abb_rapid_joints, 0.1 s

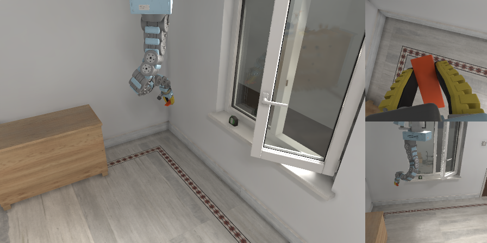R joints 16 -7 -19 30 -32 -23 -4, 469 -67 77, 38 -19 -90, -50 -87 -3, 29. Torso joints 269. Base. Camera -1614 -135 1104, 86 -1 -50, -1 -100 1
MoveAbsJ [15.7,-6.8,-19.2,30.2,-31.8,-23.1,-4.4], vmax, fine, tool0;
g_MoveTo 29.1;
Set_torso [269.5];
Set_base [0.0,0.0,0.0];

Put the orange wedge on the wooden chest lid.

MoveAbsJ [15.7,-6.9,-19.1,30.2,-31.5,-23.1,-4.6], vmax, fine, tool0;
g_MoveTo 23.0;
Set_base [16.0,8.7,7.5];
